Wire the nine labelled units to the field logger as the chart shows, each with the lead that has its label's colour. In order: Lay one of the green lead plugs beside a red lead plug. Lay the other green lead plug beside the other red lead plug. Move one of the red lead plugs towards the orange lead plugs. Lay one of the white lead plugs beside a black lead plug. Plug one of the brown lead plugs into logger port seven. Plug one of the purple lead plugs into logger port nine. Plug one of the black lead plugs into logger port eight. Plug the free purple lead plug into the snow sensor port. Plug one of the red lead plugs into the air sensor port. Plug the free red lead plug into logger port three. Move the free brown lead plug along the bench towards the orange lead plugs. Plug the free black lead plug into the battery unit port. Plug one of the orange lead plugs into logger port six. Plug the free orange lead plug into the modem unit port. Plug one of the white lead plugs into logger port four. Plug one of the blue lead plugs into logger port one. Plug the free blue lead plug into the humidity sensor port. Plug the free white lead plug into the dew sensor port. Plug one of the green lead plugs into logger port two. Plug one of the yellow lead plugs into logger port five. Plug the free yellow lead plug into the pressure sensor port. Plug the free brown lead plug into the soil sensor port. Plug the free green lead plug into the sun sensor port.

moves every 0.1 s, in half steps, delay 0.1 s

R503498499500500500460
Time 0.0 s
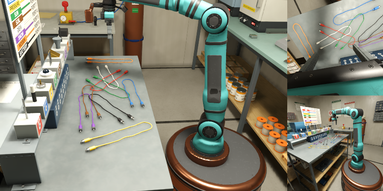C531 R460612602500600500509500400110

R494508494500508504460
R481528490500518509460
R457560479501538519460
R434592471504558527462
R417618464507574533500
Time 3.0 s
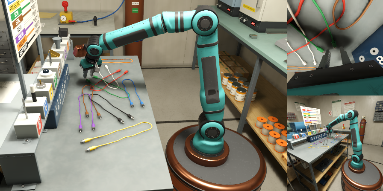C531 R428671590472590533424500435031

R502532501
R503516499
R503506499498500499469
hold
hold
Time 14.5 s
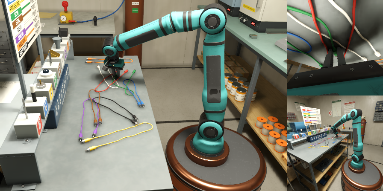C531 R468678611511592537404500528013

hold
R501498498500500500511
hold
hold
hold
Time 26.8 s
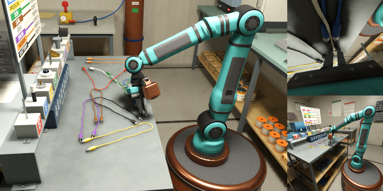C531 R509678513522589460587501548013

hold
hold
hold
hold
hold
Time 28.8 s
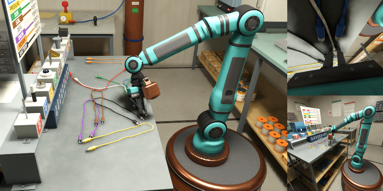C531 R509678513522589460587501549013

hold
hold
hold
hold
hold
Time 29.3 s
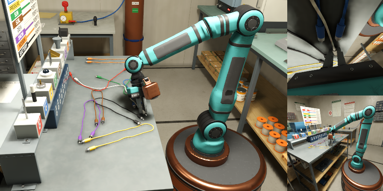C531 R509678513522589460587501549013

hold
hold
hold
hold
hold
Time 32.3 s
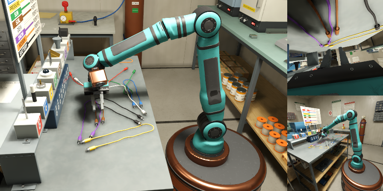C531 R457663491517557420598500521024

R496518495
R501506498
hold
hold
R493508512503498499500
R487522525504498500500
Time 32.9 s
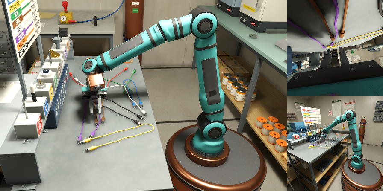C531 R455666490515555418598501519024

R483540532506498501500
R487550529506498501500
R492546519
R497534510
R501520503
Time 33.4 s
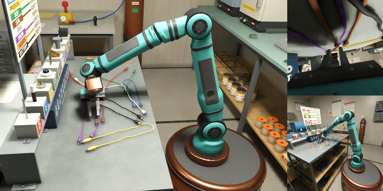C531 R452674495516558420598500520024

R502508501502500501500
R509502500
R514498499
R520498493
R517498484
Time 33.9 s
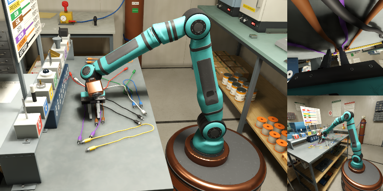C531 R453677496516559421598500520024

R515500476
R510500473
R505498473
R502498479
R501498485
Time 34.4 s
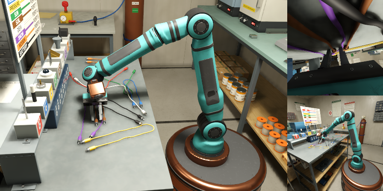C531 R456677492517559421598500520024

hold
hold
R500498500500500500476
hold
hold
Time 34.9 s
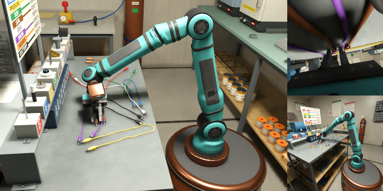C531 R456677490517559421598500521021

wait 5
R502500501
hold
hold
R500480504500502500500
R498458512500508500500
R486428538500524500500
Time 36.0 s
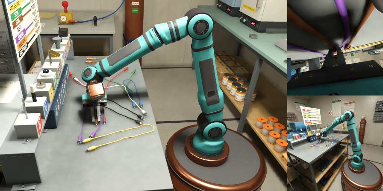C531 R455676490516559421598500520013

R476412566500542500500
R460414599500562500500
R452428624501578503500
R446450639502588501500
R442466646502592501500
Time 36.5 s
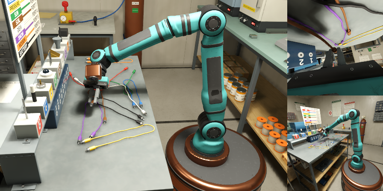C531 R448660507486559420598499482013

R441482648502594501500
R438494648502594501500
R438504648502594501500
R433512650502594501500
R427522649504594502500
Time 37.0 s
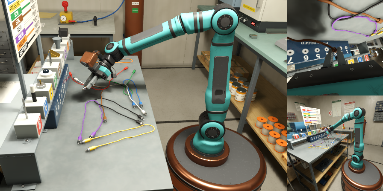C531 R435658537441559445567498426013

R421528642504590502500
R416532618504576502500
R419530588504558502500
R429522555504538502500
R446516532
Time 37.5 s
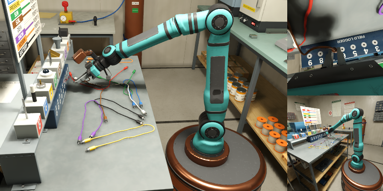C531 R419664561421560484518499402013

R470506509502508501500
R486502504
hold
hold
hold
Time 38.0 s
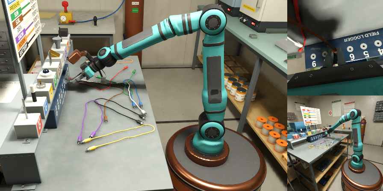C531 R413666565420559490512500401013

hold
hold
R502496496
R503496495
hold
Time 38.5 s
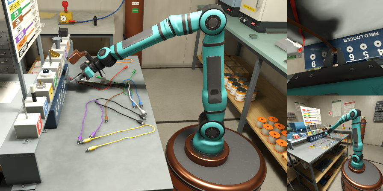C531 R413666564420559490512500401013

hold
hold
hold
hold
hold
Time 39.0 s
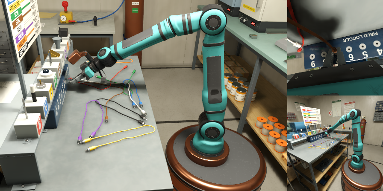C531 R413666564420559490512500401013

hold
hold
hold
hold
hold
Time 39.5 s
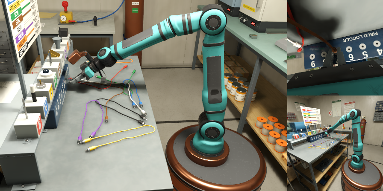C531 R413666564420559490512500401013

hold
hold
hold
hold
hold
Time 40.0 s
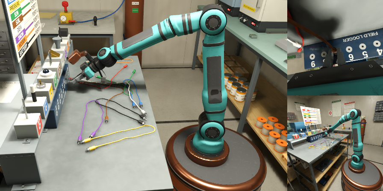C531 R413666564420559490512500401013

hold
hold
R496498500
R491498500
R487498500
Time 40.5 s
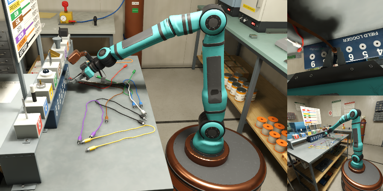C531 R413666564420559490512500401013

R485496499
R486494497501500503500
R484496496
R484496496
R481498497
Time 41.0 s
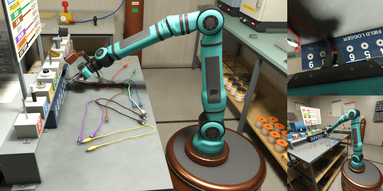C531 R409665563420559490512500401014

R477498497
R472498496
hold
hold
hold
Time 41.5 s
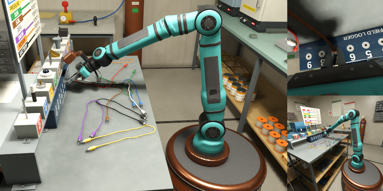C531 R407665563420560490512500401013

R483498498
hold
R486498497
R490498497
R496498500
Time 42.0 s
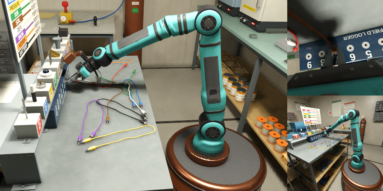C531 R407665563420560490512500401013

R500498500
R503498499
hold
hold
hold
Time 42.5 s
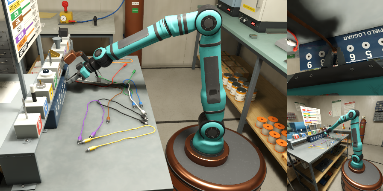C531 R407665563420559490512500401013

hold
hold
hold
hold
hold
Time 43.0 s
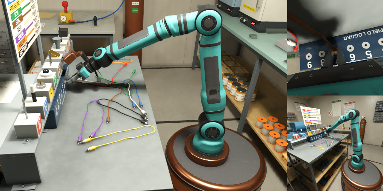C531 R407665563420559490512500401013

hold
hold
hold
hold
hold
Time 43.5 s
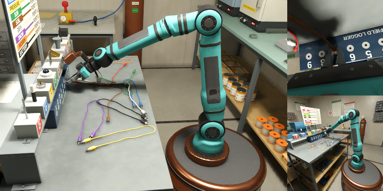C531 R407665563420559490512500401013

hold
hold
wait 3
R504498500500500500518
hold
hold
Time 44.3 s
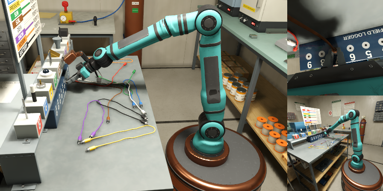C531 R407665563419559490512500401015

hold
R503496499
R516484500
R534466500
R556432494500494500500
R567406477500488500500
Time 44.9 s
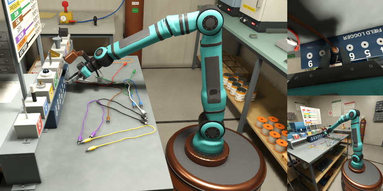C531 R410664563420559490512500401031

R568398441500472500500
R561410403500458500500
R552442369501444498500
R545470349500436500500
R540494337498432499500
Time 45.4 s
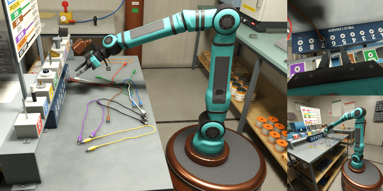C531 R423646550423559474533501405031

R537506334498430499500
R535514333498430499500
R535520333498430499500
R534522335497430501500
R534524335497430501500
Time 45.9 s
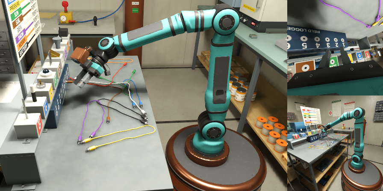C531 R431647516445560441573500432031

R534526336498430499500
R534528336498430499500
R534534339498432499500
R533540345498434499500
R530550364498442499500
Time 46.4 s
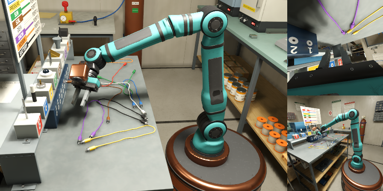C531 R438653482480560422597500475031

R523556390498452499500
R515552426498468499500
R509544457
R505526482
R503512495497498501500
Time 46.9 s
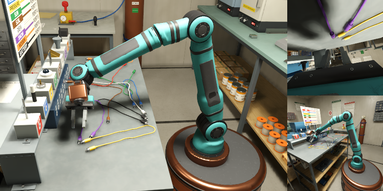C531 R443664461506560420600500507031

hold
hold
R502498501
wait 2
R501496503
R502496505
hold
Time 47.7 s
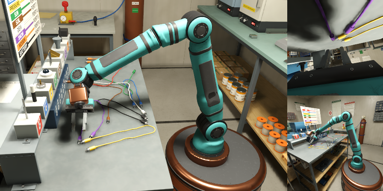C531 R443666460506559419600500508031

hold
hold
hold
R502514501
R501530498502500501500
R501548498
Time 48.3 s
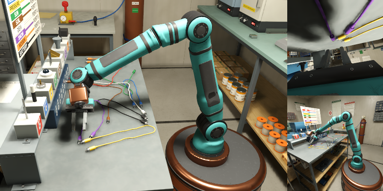C531 R443667460506559419600500508031

R502552496
R503544499
R503530499
R502516501
R502506501500502500469
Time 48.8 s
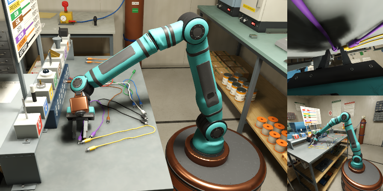C531 R443676460506559420600500508031

R502500501
hold
hold
R502494501
R501476507
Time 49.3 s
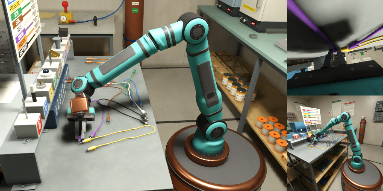C531 R443677460505559420600500507013

R499454518500504500500
R495424547500516500500
R489406580500528500500
R483402616500538500500
R481410637502546501500
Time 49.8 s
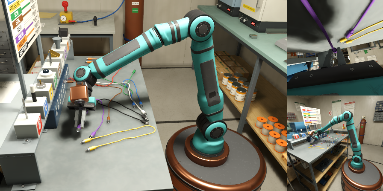C531 R441665468498559420600500497013

R478426651502550501500
R476438658502554501500
R475450661502554501500
R474462666502556501500
R475472668502556501500
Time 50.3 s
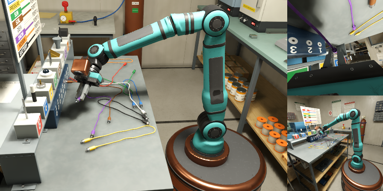C531 R436651500469560426592500461013

R474480670502558501500
R474494670503558499500
R474502670503558499500
R474514670503558499500
R473522669503558499500
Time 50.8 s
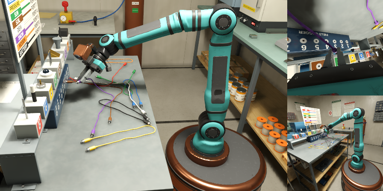C531 R430648536442560445569499428013

R471532668503558499500
R467538666502558501500
R461546661502556501500
R454552653503554499500
R447554633503546499500
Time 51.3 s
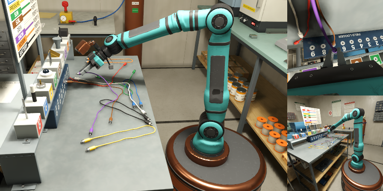C531 R423655571425560472534499406013

R442548607503538499500
R445538568502526501500
R453524536502516501500
R471512512
R487504502
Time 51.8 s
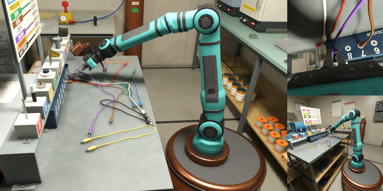C531 R411664589421561490513500401013

hold
hold
hold
R501498498
hold
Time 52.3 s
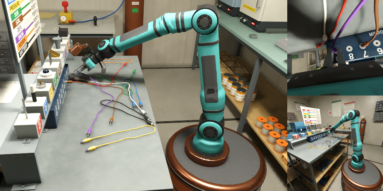C531 R410665589421561490512500401013

hold
R500498496
hold
hold
hold
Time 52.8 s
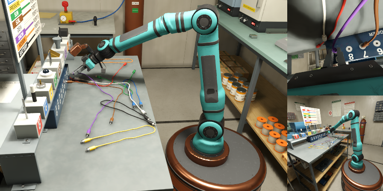C531 R410665589421561490512500401013

hold
hold
hold
hold
hold
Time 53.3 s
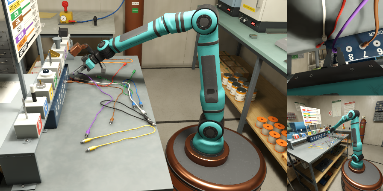C531 R410665588421561490512500401013

hold
R501496498502502501500
R499498497
R495498497
R490498497
R486498497
R484498496
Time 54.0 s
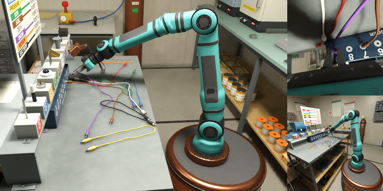C531 R409665588421561492511501401013

R481498497
R481498497
R478498495
R475498496
R475498496
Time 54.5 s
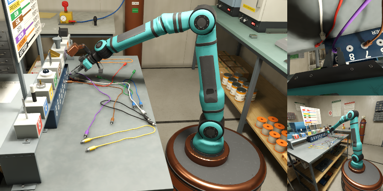C531 R406665588421561491511501401013

hold
hold
hold
R486498497
R490498497
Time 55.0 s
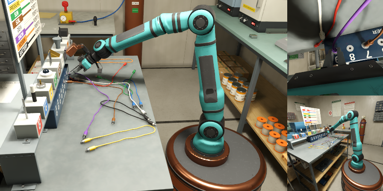C531 R405665588422562491511501401013

R496498498
R501498498
R505496498
hold
hold
